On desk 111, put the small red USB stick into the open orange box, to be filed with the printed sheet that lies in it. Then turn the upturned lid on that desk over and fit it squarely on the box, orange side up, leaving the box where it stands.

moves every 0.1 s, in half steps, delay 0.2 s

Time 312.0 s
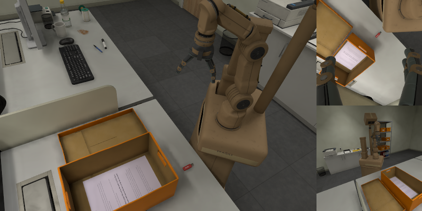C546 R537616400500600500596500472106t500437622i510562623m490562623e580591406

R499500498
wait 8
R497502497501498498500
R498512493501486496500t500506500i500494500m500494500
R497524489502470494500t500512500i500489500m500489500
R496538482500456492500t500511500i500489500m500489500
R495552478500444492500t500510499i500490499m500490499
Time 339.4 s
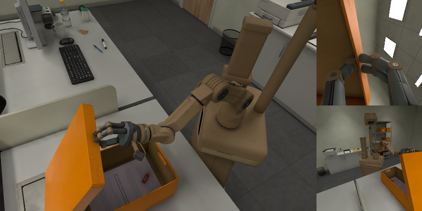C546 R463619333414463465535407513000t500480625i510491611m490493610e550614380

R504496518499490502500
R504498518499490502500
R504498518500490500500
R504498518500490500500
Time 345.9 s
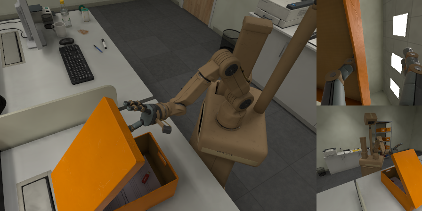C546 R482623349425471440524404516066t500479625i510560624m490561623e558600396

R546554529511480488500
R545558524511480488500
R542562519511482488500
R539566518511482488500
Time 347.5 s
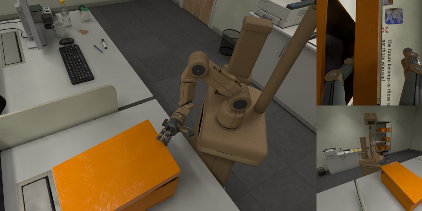C546 R511677365452515414492401488066t500480625i510560624m490561623e541616413

hold
hold
R504502501502498501500
R507502504504496499500
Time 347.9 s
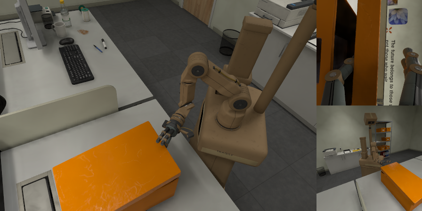C546 R511679365452518414490402485066t500480625i510560624m490561623e541616413

R508504502504496499500
R506504502504496499500
R506506502509498496500
R506508500512498493500
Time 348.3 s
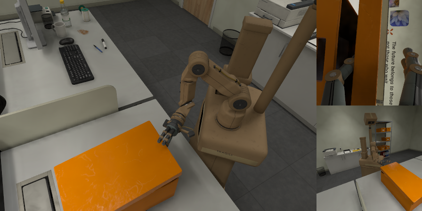C546 R513680365454520414490402482066t500480625i510560624m490561623e541615414

R504510499515498491500
R506510500517496492500
R510512501517496490500
R510516503520496489500
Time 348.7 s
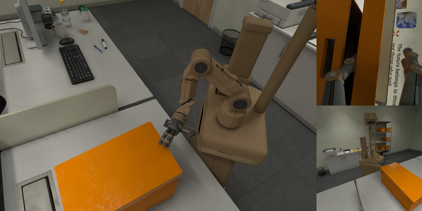C546 R514682366456529415486404474066t500480625i510560624m490561623e543612413

R510518503517498490500
R508522502515498491500
R504526499510500494500
R501528498507502498500t500499500
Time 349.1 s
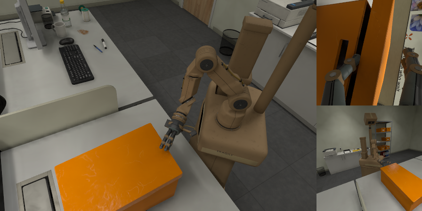C546 R517686367462545419480411460066t500480625i510560624m490561623e547608411

R501530498
R501528498504502499500
R501516498
R501504498502500499500
